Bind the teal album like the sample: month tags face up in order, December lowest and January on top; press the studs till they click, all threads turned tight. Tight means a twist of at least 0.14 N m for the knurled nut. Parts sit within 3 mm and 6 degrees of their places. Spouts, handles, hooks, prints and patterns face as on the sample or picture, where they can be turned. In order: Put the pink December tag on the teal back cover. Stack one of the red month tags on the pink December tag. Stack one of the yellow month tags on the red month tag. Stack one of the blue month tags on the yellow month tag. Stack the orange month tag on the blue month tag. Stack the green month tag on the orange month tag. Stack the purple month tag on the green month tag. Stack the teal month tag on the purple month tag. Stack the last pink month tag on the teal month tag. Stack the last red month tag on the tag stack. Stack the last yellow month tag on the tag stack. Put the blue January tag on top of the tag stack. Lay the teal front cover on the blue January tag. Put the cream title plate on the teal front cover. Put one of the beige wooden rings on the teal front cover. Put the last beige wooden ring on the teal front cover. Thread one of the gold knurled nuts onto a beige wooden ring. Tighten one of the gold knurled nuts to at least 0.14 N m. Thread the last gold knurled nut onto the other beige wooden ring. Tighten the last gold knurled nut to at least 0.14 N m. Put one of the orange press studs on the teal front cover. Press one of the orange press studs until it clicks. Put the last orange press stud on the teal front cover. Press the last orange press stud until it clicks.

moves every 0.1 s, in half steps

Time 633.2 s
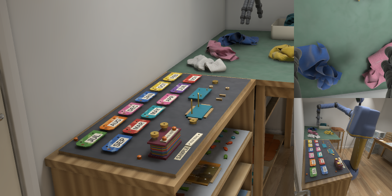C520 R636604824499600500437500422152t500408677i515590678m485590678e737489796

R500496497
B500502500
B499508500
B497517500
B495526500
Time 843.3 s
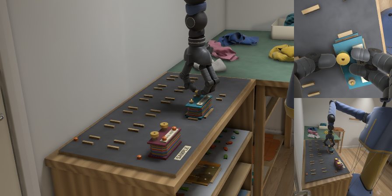C520 R539629614500600500567500426024t500476659i515522660m485522660e607495682

hold
R500496497500502500500t500505500i500495500m500495500
hold
R501496498500502500500t500505500i500495500m500495500
R501498498500502500500t500498499i500495500m500495500
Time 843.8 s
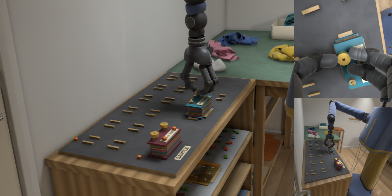C520 R539629614500600500566500425016t500480659i515518660m485518660e607495682

R502498497500504500500i500495500m500498500
R502498497500506500500i500495500m500500499
R501498498500512500500i500495500e502500501
R498498499500522500500i500498500m500501500
R498498499502550501500t500505499i500498499m500496499
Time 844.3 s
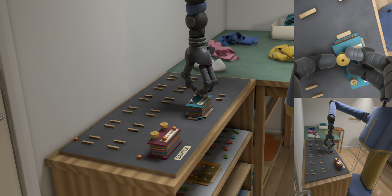C520 R540629614500600500559499419015t500477658i515512660m485517660e607495682

R500498497503578500500t500509496i500495496m500492497e506514505
R501498496501592498500t500512495i500493496m500490496
R500498497500596500500m500489495e508518506
R500498497500596500500t500511495i500496499m500488495
R500498497502592501500i500497499m500486494
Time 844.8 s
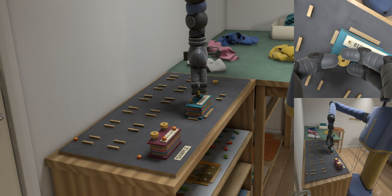C520 R540629614500600499484499401008t500481658i515505656m485518661e608499684

R500500497503576500500t500511495e505516506
R500500497500558500500t500511494m500485493
R500500497500546500500
R501500498500544500500e506508502
R501500498501544498500
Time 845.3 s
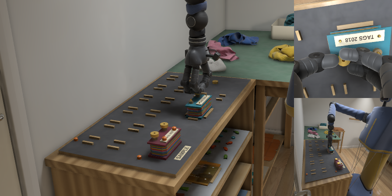C520 R540629614500600499436499424007t500482659i515503656m485519662e609501684

R501500498501544498500
R500500500500544500500
R500500500500544500500
R503500500501544498500e503506502
R501500498501544498500
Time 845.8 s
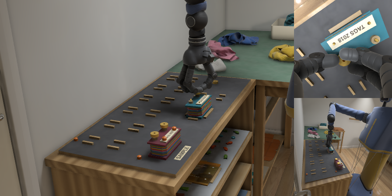C520 R539629614500600500411500455007t500482659i515503656m485519662e610503685

R501500498500544500500
R503500500500544500500
R503500500501544498500e503506502
R503500500501544498500
R503502500501544498500
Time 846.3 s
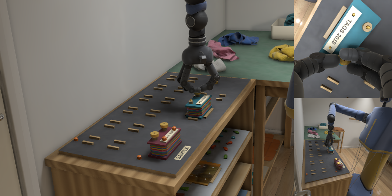C520 R539629614500600500401500489005t500483658i515503656m485518661e610504685

R502500497500544500500t500509495i500498500m500484492
R500498497500544500500e505506504
R500498497500544500500
R500498497500544500500
R500500497500540500500t500508497i500500501
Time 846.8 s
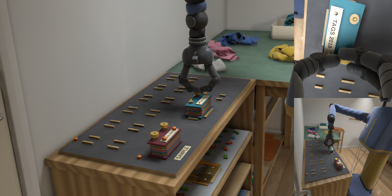C520 R540629614500600500406500533003t500484658i515501656m485517661e611506686

R500498497500490500500t500508496
hold
Rt500510495i500498499m500485492
hold
hold
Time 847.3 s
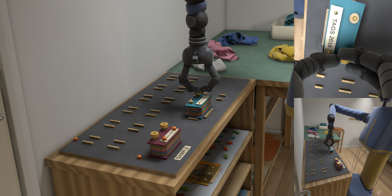C520 R540629615500600500404500529002t500484658i515501656m485515661e611506686

hold
R500498497500500500500
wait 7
Rt500507497m500489494
Rt500502499m500497498
Rt500499500i500501500m500501500
Rt500497500i500503500m500503500
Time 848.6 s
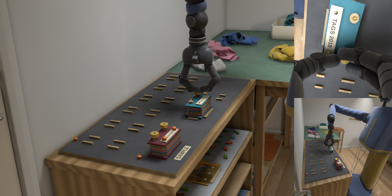C520 R540629615500600499404500529001t500484658i515500655m485515662e611506686

Rt500496500i500504500m500504500
Rt500495500i500506501m500505500
Rt500492500i500517503m500507499
Rt500496500i500517504m500504499
R501496498i500515503m500502499
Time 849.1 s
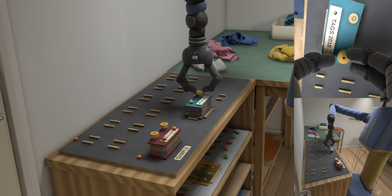C520 R540629614500600499404500529021t500476658i515516657m485523661e611506686

Ri500512503
Ri500510503
hold
Ri500500501
Ri500497500
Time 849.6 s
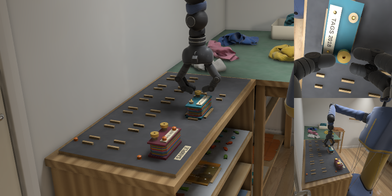C520 R540629615500600499404500529026t500476658i515526661m485523660e611506686

hold
hold
R501500496500498500500
R501500496500496500500
R501500496500490500500
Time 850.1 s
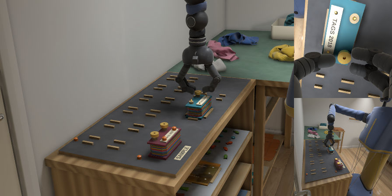C520 R540629614500600499404500527025t500476658i515523660m485523660e611507686

R500498497500478500500
R500498497500452500500
R500498497500426500500e498490499
R500498497500412500500
R500496497500408500500
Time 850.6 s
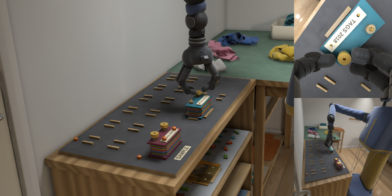C520 R540629614500600499404500471025t500476658i515523660m485523660e610505685

R501498498500408500500e501490498
R501496498500408500500
R500496497500408500500
R499496494500414500500e498490499
R501498496500444500500
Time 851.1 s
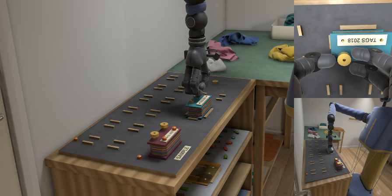C520 R540629614500600500453500412025t500476658i515523660m485523660e609502684

hold
hold
hold
R498498499t500504501i500495500m500495500
Rt500504501
R498498496500502500500t500504500i500495500m500495500
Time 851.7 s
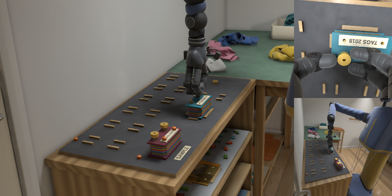C520 R540629614500600500456500410019t500479659i515520660m485519660e609501684

Rt500504500i500494500m500494500
R500498497500504500500i500495500m500495500
R500498497500506500500t500498500i500494500m500498500
R500500497500512500500t500498499i500494500m500499499
R501500498500518500500t500503498i500498499m500497498
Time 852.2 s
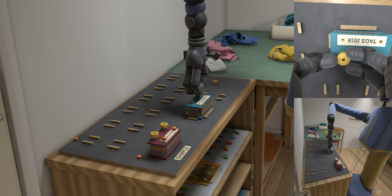C520 R539629614500600499452500412014t500479659i515513661m485516661e609502684

R501498498502530501500t500508496i500496497m500494497e506502502
R501498498502540501500t500512494i500494495m500490495
R500498497500544500500i500493495m500489494
R498498499500544500500t500511495m500487494
R500498497500492500500m500486493
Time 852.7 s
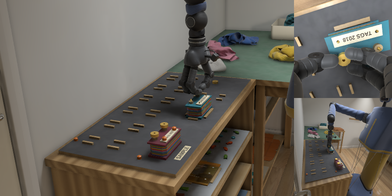C520 R539629614500600499426500433012t500481658i515512659m485518662e609503685

Ri500494497
R502498497500486500500i500495498
hold
hold
R500498497500502500500m500485491
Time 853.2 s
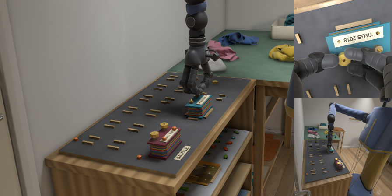C520 R540629614500600500433500426011t500481658i515511659m485518662e610503685

R500498497500508500500
R500498497500514500500t500511494i500495497m500484491e503498500
R500498497500520500500t500508496i500498499m500486493
R500498497500520500500t500509495i500497498m500486492
R501498498500516500500t500510495i500496498m500485491
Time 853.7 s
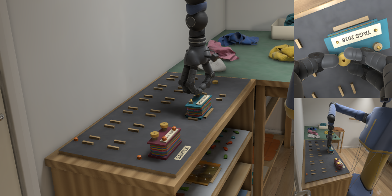C520 R540629614500600499425499434011t500481658i515510659m485518662e610503685

R501498498500510500500t500511494m500484490
hold
Rt500512494i500495497m500482490
Ri500495498
Rt500509496i500496498m500486493
Rt500503499i500499500m500495498
Rt500499500i500501500m500501500
Rt500497500i500503500m500502500
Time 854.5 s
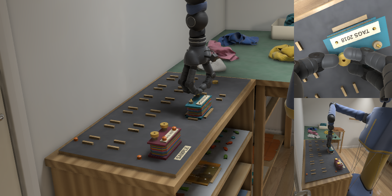C520 R540629614500600499422499437011t500482659i515510659m485519662e610503685

Rt500496500i500504500m500504500
Rt500495500i500505500m500505500
Ri500512501m500505499
Ri500513501m500501499
R500498497i500512501m500499499
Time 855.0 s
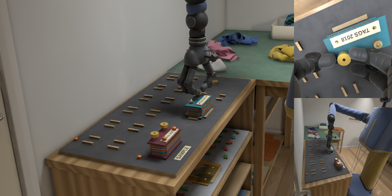C520 R540629614500600499422499438024t500476659i515521660m485524661e610503685

R500498497i500503500m500499499
R500496497i500498500m500499499
R501484498
R504474505
R510472526502494501500
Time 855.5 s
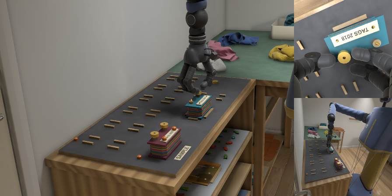C520 R540626615500600499422499438025t500476659i515523660m485523660e611502685

R519480547501484498500e549480515
R525490562501458498500e559468515
R526496568500434500500e560478514
R527502566500422500500e562492515
R526504565500418500500e560496514
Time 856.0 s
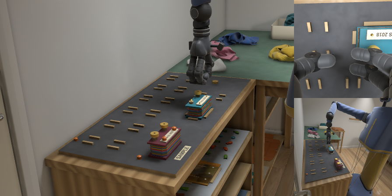C520 R546624630500600499454499411025t500476659i515523660m485523660e625496689

R524508561500416500500e554498511
R523508558500416500500e548502509
R525508557500416500500e547502508
R523512555500416500500e542504507
R523514555502416501500e541502506
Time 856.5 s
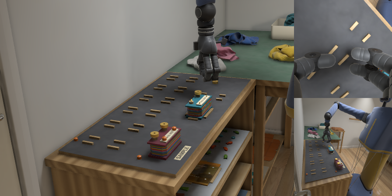C520 R552628647500600499528499404025t500476659i515523660m485523660e638495691

R523514555502416501500e541502506
R525514557500416500500e539502505
R523512558500416500500e539502505
R525514560500416500500e533500503
R526516565502418501500e539510505
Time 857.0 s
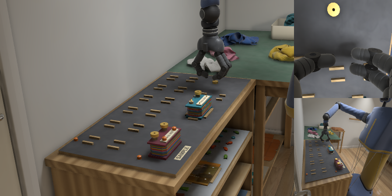C520 R558632662500600499586499450025t500476659i515523660m485523660e648495692

R528518569502424501500e553540510
R529518570500438500500e559554512
R526514555500464500500
R514506534
R505500514
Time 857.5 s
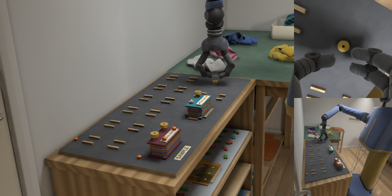C520 R564637678500600499600500491025t500476659i515523660m485523660e659502694

hold
hold
hold
R502508501m500499500e499516502
R502520501t500502499i500498500m500498499e502530504
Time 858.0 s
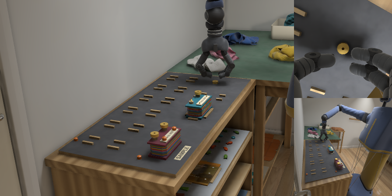C520 R564637679500600500600500491025t500476659i515523660m485523660e659503694

R502528501t500500499i500500501m500499500e504540505
R502526501t500502499i500498499m500498499e502536504
R501514498t500500501i500499500m500500501e499522502
Rm500500501e504510501
Rm500501500
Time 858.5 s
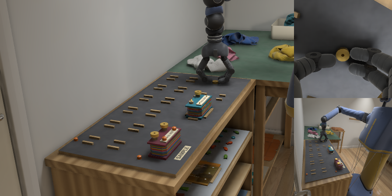C520 R564643679500600500600500491022t500477659i515521660m485522661e659509695

hold
R500498497t500504500i500496500m500495500
Rt500505500i500495500m500495500
Rt500505500i500495500m500495500
Rt500501500i500499500m500495500
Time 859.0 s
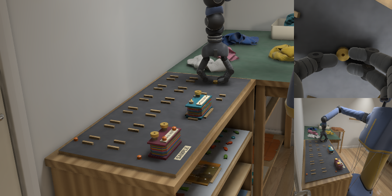C520 R564643679500600500600500491015t500480659i515518660m485517660e660509695

Rt500499500m500495500
Rt500499499i500500499m500495500
Rm500495500
Rm500495500
Rt500501500m500500499
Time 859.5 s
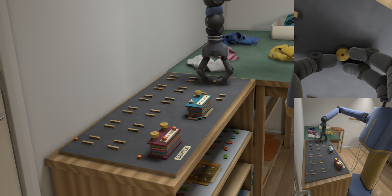C520 R564643679500600500600500491013t500479659i515518660m485510660e660509695

Rt500503499i500498500m500499499
Rt500504500i500497500m500497500
Rt500501500i500500501m500500501
Rt500503499i500498499m500500499
Rt500504498i500497498m500499499
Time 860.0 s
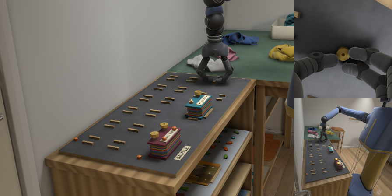C520 R564643679500600500600500491011t500481659i515518661m485509660e660509695

Rt500503498m500499499
Rt500505498i500496498m500498499
Ri500495498
hold
hold
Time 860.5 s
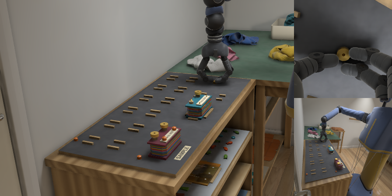C520 R564643679500600500600500491009t500481659i515519660m485507658e660509695

R500496497t500506497i500494497m500498499
R500494497
R500482497
R497470490
R490462470
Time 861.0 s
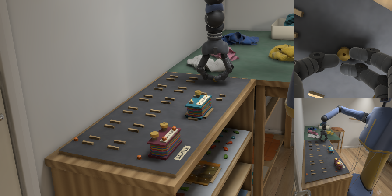C520 R564639678500600500600500491008t500482659i515520660m485505658e660508694

R481462445501494498500
R471464422501466498500
R465466410500436500500e444476495
R467470409500416500500e442470493
R469472413497408500500e442470490
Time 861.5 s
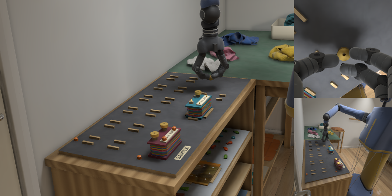C520 R556631658500600501593500538008t500482659i515520660m485505658e649502693

R472474418497406500500
R474474422498406499500
R475476425500406500500e444476487
R473476424497404500500e444474485
R473480424497404500500e442480483
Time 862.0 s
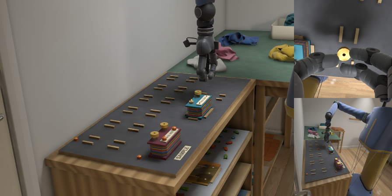C520 R549625638500600500532500595008t500482659i515520660m485505658e633494690

R474484422498406499500e438482482
R473488421500406500500e435482480
R469492418499406502500e430488476
R467496412497406500500e424486471
R467496409498410499500
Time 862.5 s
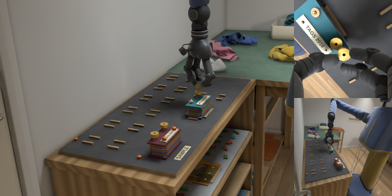C520 R542624617500600500449500586008t500482659i515520660m485505658e613489683

R470496411500436500500
R474498422499466502500
R483504447
R492508471
R497506490
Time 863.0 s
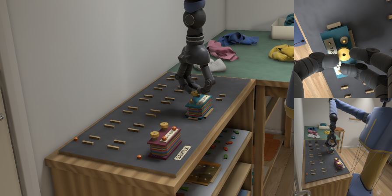C520 R537625603500600500431500572008t500482659i515520660m485505658e597488676

hold
R500498497
hold
R499498494
R491498488
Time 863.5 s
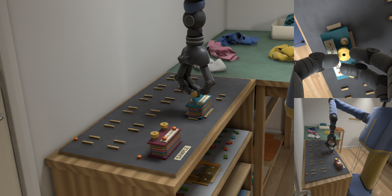C520 R536626603499600500431500573008t500482659i515520660m485505658e597489676

R483498482
R483500482
R488502486
R496502492
R501502496
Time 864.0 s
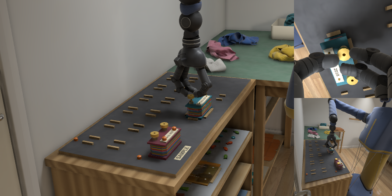C520 R533626600500600500431500573008t500482659i515520660m485505658e593490674

R501502498
R500504497
R500506497
R501506496
hold
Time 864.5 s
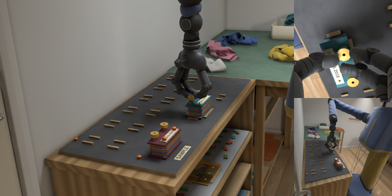C520 R533628600499600500431500573008t500482659i515520660m485505658e592491674

R500500497
hold
hold
R501500496500538500500e500506500
R502500494500576500500
R502500491501596498500
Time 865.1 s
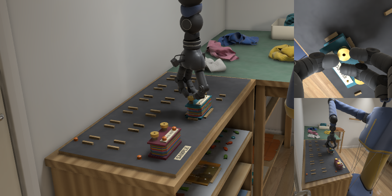C520 R534628599499600500459500591008t500482659i515520660m485505658e592492675

R502500491501598498500e499518504
R500500493500598500500
R499500492502600501500
R499500492500602500500
R498500493500602500500e497520500
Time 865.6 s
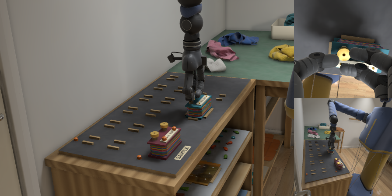C520 R533628598499600500545501589008t500482659i515520660m485505658e592497676

R498500493501602498500
R496500495501602498500
R496500495500602500500e502522504
R495500496502602501500
R495500496502602501500
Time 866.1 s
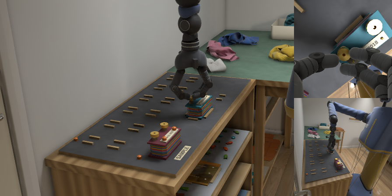C520 R532628597500600500598500519008t500482659i515520660m485505658e591501676

R497500498500602500500e505520506
R496500499500600500500
R496500499501600498500
R497500500501602498500
R497500500500602500500e508520506
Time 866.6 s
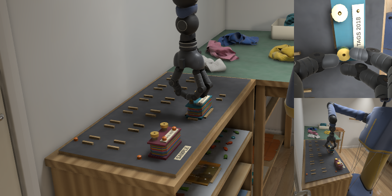C520 R530628598500600500576500435008t500482659i515520660m485505658e591505677

R499500502500602500500
R500500503500602500500
R500500503500602500500e513520510
R500500503500602500500
R502500504501602498500
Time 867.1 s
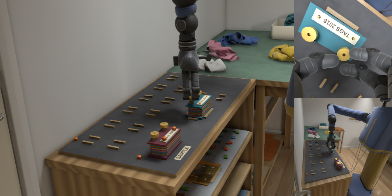C520 R530628599500600499495499400008t500482659i515520660m485505658e593509678

R503500502501600498500e509518505
R503500502502600501500
R504500501502600501500
R504500501500598500500e509496505
R506500499500598500500e501472496
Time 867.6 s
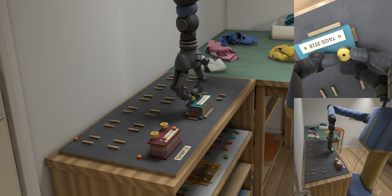C520 R531628601500600499419500442008t500482659i515520660m485505658e596512680

R506500499503598500500
R507500498500600500500e511508506
R505500496500600500500
R505500496500600500500
R504500495502580501500
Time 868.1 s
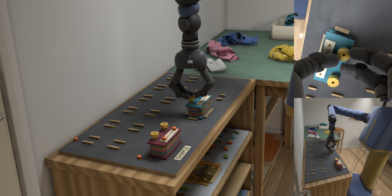C520 R532628601500600499402500518008t500482659i515520660m485505658e597512680

R502500497502542501500e503506500
hold
hold
hold
R501498498500500500500
hold
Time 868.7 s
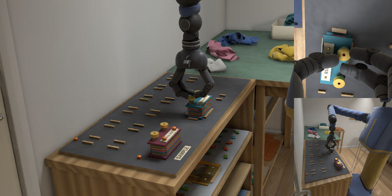C520 R533628601499600500407500537008t500482659i515520660m485505658e597512680

hold
R500498497
R500498497500500500500
hold
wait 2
R500500497500498500500t500503498i500495498e500492497
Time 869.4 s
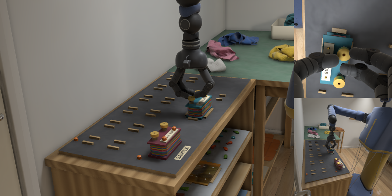C520 R533628601499600499407500537008t500482659i515520660m485505658e597512680

R500500497501496498500t500501500i500498500e495482496
R500500497t500499500i500501500m500501500e494478495
R500500497500496500500t500498500i500503500m500503500e496478495
R499500494500492500500t500496500i500504500m500504500e496486495
R497500490500486500500t500495500i500505500m500506500e495494496
